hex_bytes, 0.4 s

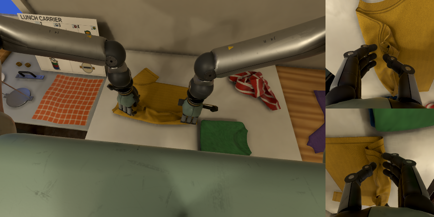R 115 613 254, -2 100 -2, -15 -2 -99, 13, tips 0 -16 145, 23 14 146, 0 14 146, -23 14 146. L -143 616 301, 0 100 -1, 51 1 86, 13, tips 0 16 145, 23 -15 147, 0 -15 147, -23 -15 146. Base. Head 6 64. Camera 1495, 0 90 43, 100 0 0

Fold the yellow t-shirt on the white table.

7F48248377FC8017E3E5B8008008008008008008008008008008008007EC7CA8397F98035B5E4D800800800800800800800800800800800800800800800800800
